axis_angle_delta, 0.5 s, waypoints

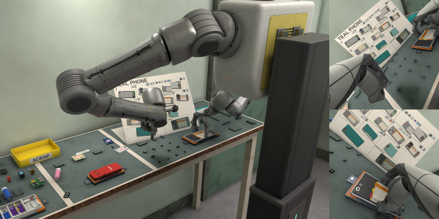R 403 -153 32, 2 -1 -100, 99 -11 2, 57, tips 12 13 134, 26 87 135, 6 86 135, -11 44 72. L 409 146 98, 0 0 -100, -89 45 0, 0, tips 23 -48 87, 19 -52 135, 6 -47 80, -11 -43 72. Base. Camera -518 901 697, 69 -62 -37, -66 -75 2

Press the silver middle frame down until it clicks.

right position: -0.2 -0.1 -0.2; rotation: 0.85 0.52 0.07 0.9; gripper: 5.4; thumb: 0.1 0.5 0.0; index: 0.0 0.0 0.0; middle: 0.2 0.3 0.3; ring: 0.0 0.0 0.0
left position: 0.1 0.0 0.0; rotation: -0.42 0.14 -0.90 0.2; thumb: 0.0 0.0 0.1; index: 0.0 -0.1 0.0; middle: 0.0 0.0 0.0; ring: 0.0 0.0 0.0
base: 0.0 0.0 0.0
